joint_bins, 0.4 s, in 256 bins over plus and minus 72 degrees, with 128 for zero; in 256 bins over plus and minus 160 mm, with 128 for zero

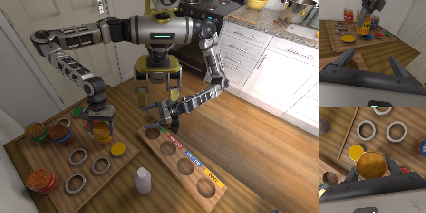R joints 96 62 -108 114 -110 68 63, 469 -276 98, 34 -4 -94, -11 -99 0, 69. L joints 28 26 -56 103 -90 35 -54, 383 -92 72, 10 -96 -26, -99 -11 0, 101. Torso joints 340. Base. Camera 828 -77 674, -65 8 -76, 7 100 4

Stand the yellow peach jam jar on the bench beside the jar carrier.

124 115 128 151 115 138 161 139 127 128 128 127 129 128 126 234 131 128 128 128
